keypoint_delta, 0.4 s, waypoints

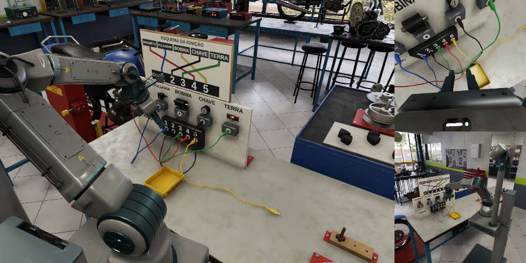R -141 491 835, 38 90 22, 49 0 -87, 27. Base. Camera 714, -1 54 84, 100 1 0

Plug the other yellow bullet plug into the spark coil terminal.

R612500420530499470499499459 B500500500
